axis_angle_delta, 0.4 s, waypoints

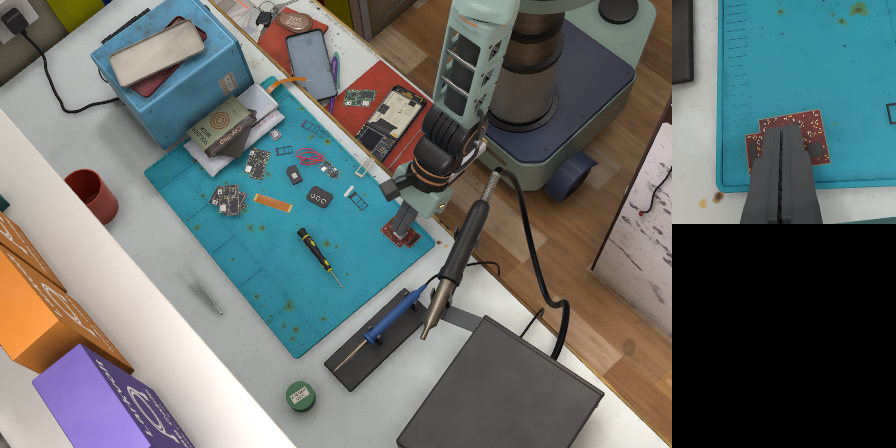R 611 235 787, 62 2 -78, 3 -100 0, 0. Camera 917 659 2048, -18 -37 -91, -73 67 -12

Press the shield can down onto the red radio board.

position: 0.2 0.2 -0.8; rotation: -0.12 -0.17 -0.98 0.5
